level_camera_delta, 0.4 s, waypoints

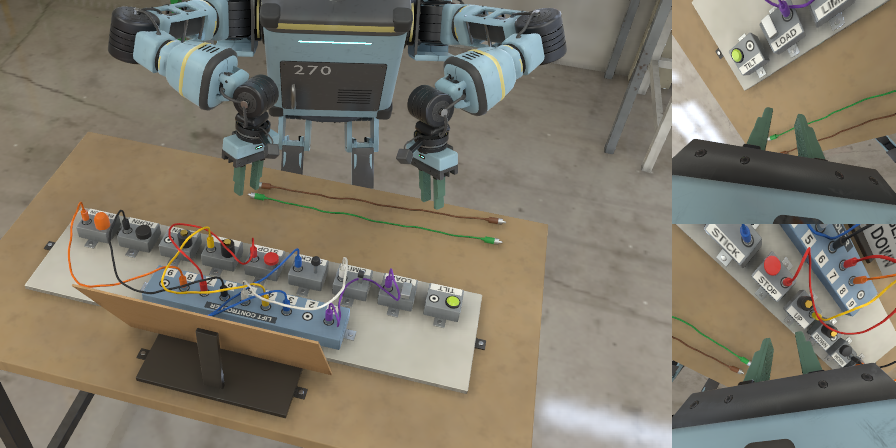R -144 1054 1160, -11 98 -17, -71 -20 -68, 32. L 246 1055 1137, 12 96 -25, -52 27 81, 32. Base. Camera 1234, 3 71 71, 100 -4 0

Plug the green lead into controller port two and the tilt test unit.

R506518567530480533500 L570517525520529460500
